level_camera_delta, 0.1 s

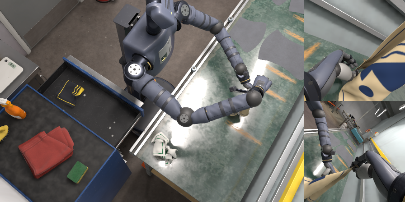R 523 1231 586, 36 92 17, 38 -31 87, 0, tips 13 54 118, 23 52 124, 3 59 126, -12 51 122, -28 52 109. L 559 1489 586, -25 45 -85, -96 0 28, 10, tips 15 -36 124, 21 -60 125, 4 -61 125, -12 -60 122, -28 -62 110. Base. Camera 1581, -1 92 38, 100 2 0

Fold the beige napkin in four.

R500500500t507523483i496482490m502486493r500500500l500500500 L500500500500500500499t500500501i500502501m500504501r500502500l500502500 B500500500
